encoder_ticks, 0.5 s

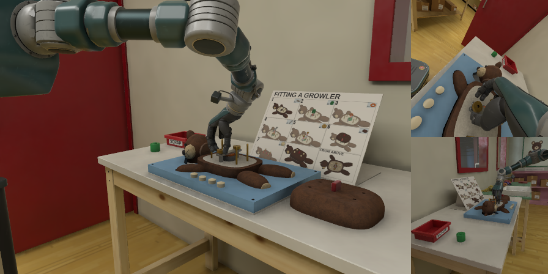R joints 82 79 -106 92 126 -51 -75, 451 -350 72, -2 -1 -100, 37 93 -1, 34, tips 15 22 124, 24 72 126, 7 72 125, -10 41 64, -21 39 59. Torso joints 749. Base. Camera -402 -799 308, 84 50 -20, 50 -86 -2
2986,2952,839,3098,3484,1464,1191,34,15,22,124,24,72,126,7,72,125,-10,41,64,-21,39,59,749,0,0,2048

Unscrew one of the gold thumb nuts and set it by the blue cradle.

2985,3039,817,3280,3043,1704,1933,35,15,22,124,24,72,125,7,72,125,-10,40,66,-21,39,60,749,0,0,2048
